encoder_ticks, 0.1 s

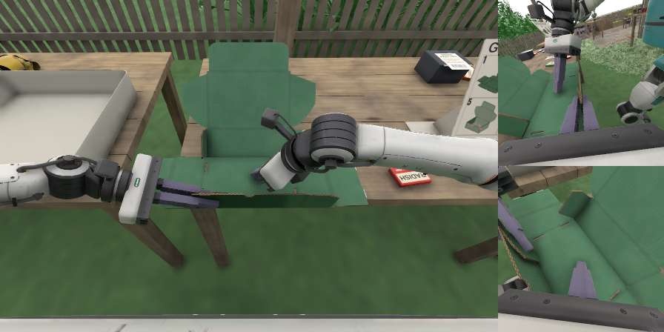R joints 68 37 -83 119 -126 66 35, 454 -21 819, 36 39 -85, 75 -66 2, 0. L joints 86 65 -120 115 -17 28 -111, 370 80 841, 6 -90 -43, -99 -1 -10, 9. Torso joints 301. Base. Head 0 53. Camera 142 0 1262, 61 0 -80, 0 -100 0
2826,2471,1099,3397,609,2798,2445,0,3022,2788,684,3361,1849,2363,782,9,301,0,0,2048,2048,2649

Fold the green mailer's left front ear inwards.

2815,2465,1087,3379,614,2792,2437,0,3026,2784,683,3352,1849,2378,786,5,300,0,0,2048,2048,2648
